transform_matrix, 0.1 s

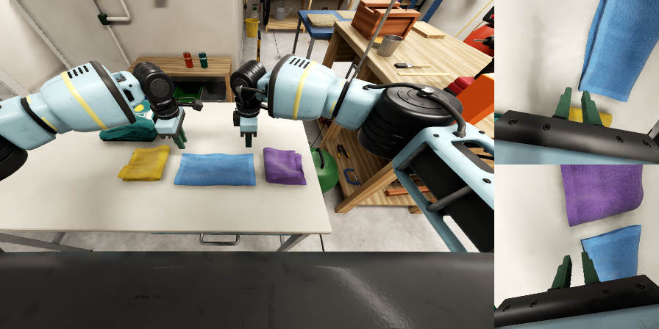R 576 -4 887, -1 0 -100, -100 0 1, 20. L 568 221 889, 0 0 -100, -100 -1 0, 20. Base. Head 0 55. Camera 185 0 1303, 57 0 -82, 0 -100 0
right matrix: 0.000 -1.000 -0.006 0.576 -1.000 0.000 -0.004 -0.004 0.004 0.006 -1.000 0.887; gripper: 0.020
left matrix: 0.010 -1.000 0.000 0.568 -1.000 -0.010 0.000 0.221 0.000 0.000 -1.000 0.889; gripper: 0.020
base: 0.000 0.000 0.000
head: 0.000 0.959

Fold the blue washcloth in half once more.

right matrix: 0.000 -1.000 -0.002 0.575 -1.000 0.000 -0.005 -0.008 0.005 0.002 -1.000 0.888
left matrix: 0.028 -1.000 -0.001 0.568 -1.000 -0.028 0.000 0.220 0.000 0.001 -1.000 0.889
